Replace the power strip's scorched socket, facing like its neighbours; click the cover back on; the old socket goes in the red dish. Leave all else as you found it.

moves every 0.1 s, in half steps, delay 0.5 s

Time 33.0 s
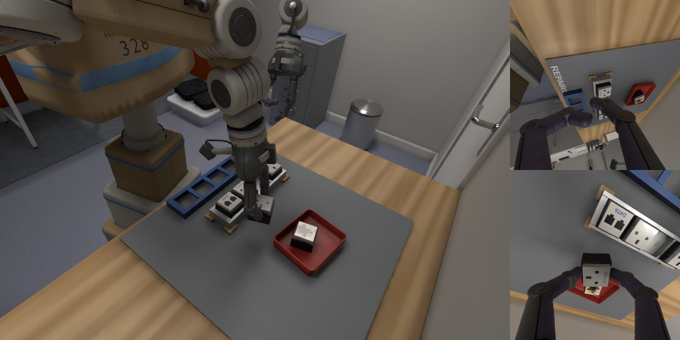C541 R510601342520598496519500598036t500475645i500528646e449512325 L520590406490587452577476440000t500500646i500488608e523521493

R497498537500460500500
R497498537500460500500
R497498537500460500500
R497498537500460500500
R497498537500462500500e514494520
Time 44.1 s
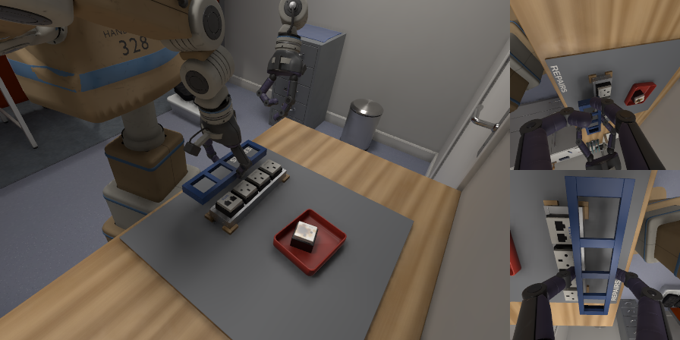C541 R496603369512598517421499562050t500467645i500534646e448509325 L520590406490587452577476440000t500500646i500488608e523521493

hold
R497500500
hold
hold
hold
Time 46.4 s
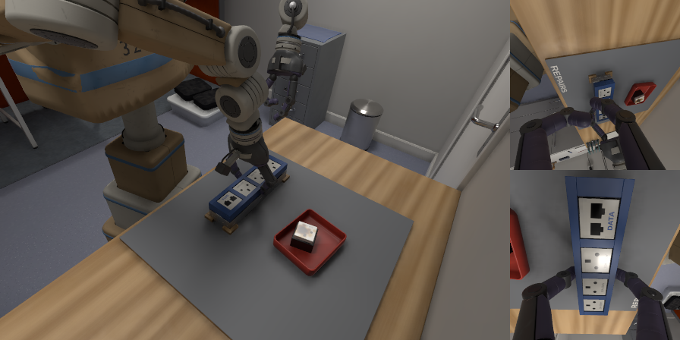C541 R506611367512598516421499561050t500467645i500534646e456515331 L520590406490587452577476440000t500500646i500488608e523521493

R496522499
R496520499
R496508499
R496498502
R496498502
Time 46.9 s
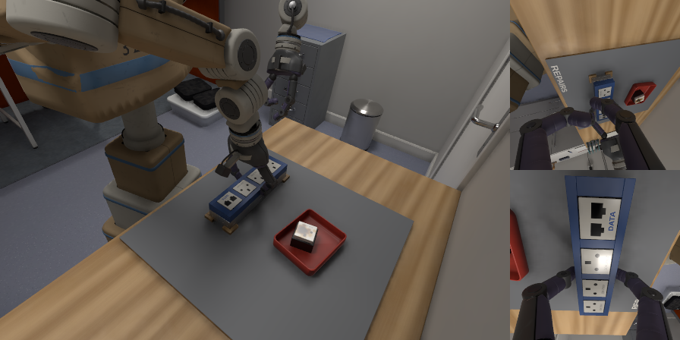C541 R506612367512598516421500561050t500467645i500534646e456516330 L520590406490587452577476440000t500500646i500488608e523521493

hold
hold
hold
Rt500533488i500452479
Rt500512498i500482497
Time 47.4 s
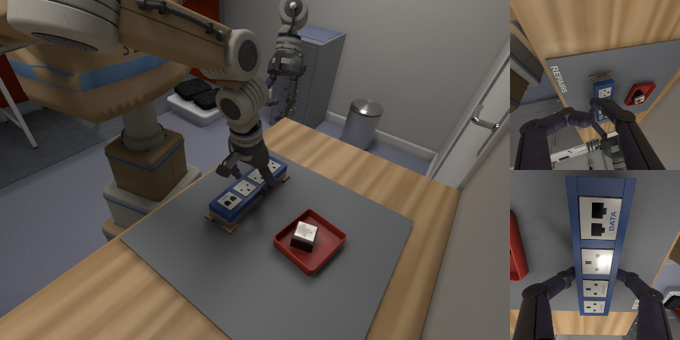C541 R506612367512598517421499561050t500468645i500535646e456516331 L521590406490587452577476440000t500500646i500488608e523521493

Rt500499500i500501500
Rt500497500i500503500
R497500500t500496500i500504500
Rt500492500i500507500
Rt500492500
Rt500495500i500504500
Rt500499501
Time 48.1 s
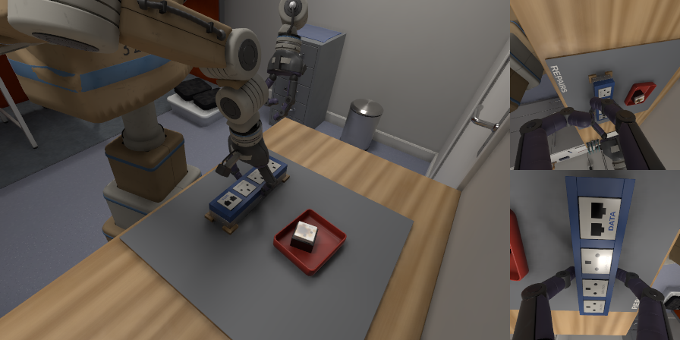C541 R506612367512598516421499561054t500465645i500536646e456516331 L520590406490587452577476440000t500500646i500488608e523521493

hold
R499492502
R499472502
R494448500
R484426500
R470418501
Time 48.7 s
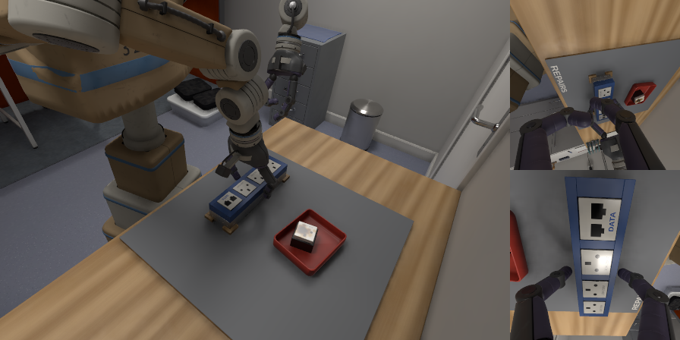C541 R506612366512598516421499561070t500457646i500543646e456516330 L520590406490587452577476440000t500500646i500488608e523521493

R452422498e457448482
R437434497
R439448495
R452462498
R473480501
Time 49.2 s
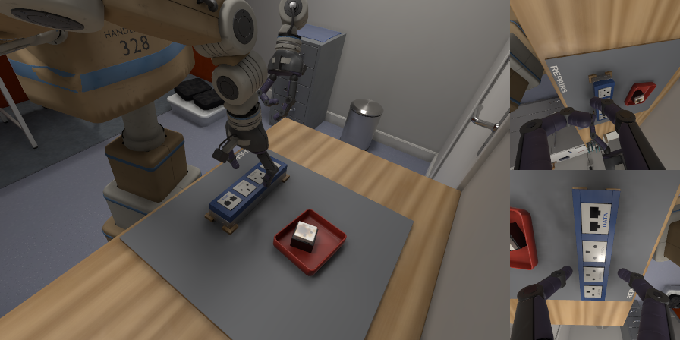C541 R505601366512598516421500561069t500457646i500543646e453511330 L520590406490587452577476440000t500500646i500488608e523521493

R489492501
hold
hold
hold
hold
